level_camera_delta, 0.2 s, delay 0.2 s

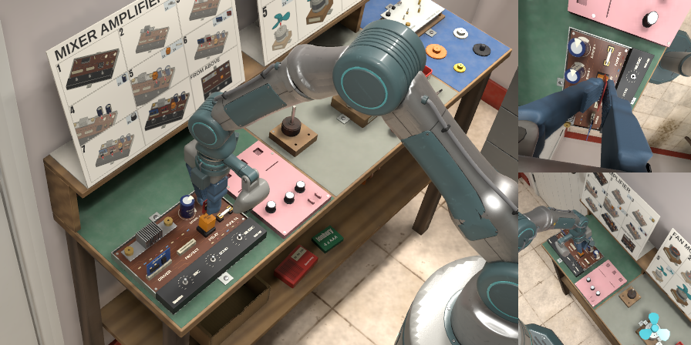R 19 1346 1012, 1 100 1, 73 0 -69, 4. Base. Camera 1429, 6 77 63, 100 -8 0

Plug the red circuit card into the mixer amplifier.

R457532445499500501496 B500500500
